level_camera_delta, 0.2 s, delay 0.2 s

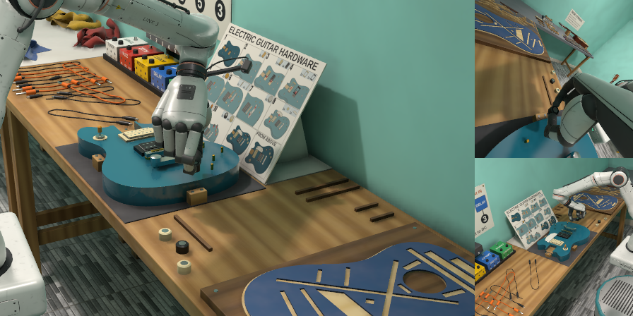R -78 645 1382, -1 100 -6, -14 -7 -99, 9, tips 25 45 154, 25 86 156, 9 64 89, -14 61 80, -31 60 72. Base. Camera 1520, 1 41 91, 100 -2 0

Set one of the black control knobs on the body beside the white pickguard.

R525500610501489499491t501507498i501493497m500500500r500500500l501500500 B500500500
